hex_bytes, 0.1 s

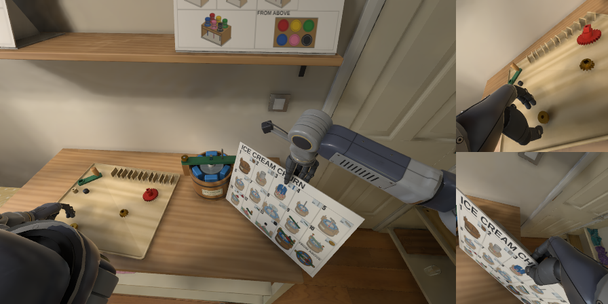R 189 457 349, -17 96 -22, 59 27 76, 0, tips 17 41 124, 20 53 126, 4 52 125, -12 51 121, -27 49 109. L -629 683 315, 0 100 0, 4 0 -100, 43, tips 15 -18 124, 24 -76 125, 6 -76 126, -10 -40 66, -21 -39 59. Base. Camera 1596, 0 69 72, 100 0 0

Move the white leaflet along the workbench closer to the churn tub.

800800800800800800FFF8008008008008008008008008008008008008008008008008008008008008008C7800800800800800800800800800800800800800800800800800800
